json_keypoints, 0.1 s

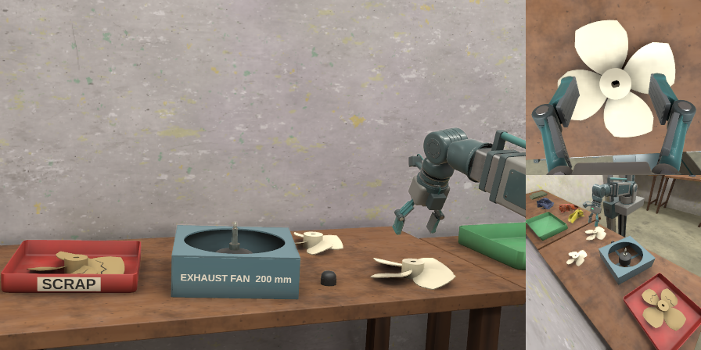R 147 -581 112, -2 -46 -89, -100 5 0, 74. Base. Camera 1110 935 524, -36 -92 -17, -93 36 4
{"arm": {"points": [149.4, -525.5, 218.0, 193.4, -583.7, 111.8, 100.0, -578.8, 111.6]}, "base": [0.0, 0.0, 0.000]}

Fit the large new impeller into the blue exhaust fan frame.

{"arm": {"points": [148.0, -524.5, 201.9, 191.4, -583.1, 95.7, 98.0, -577.5, 95.7]}, "base": [-0.1, 0.0, 0.000]}
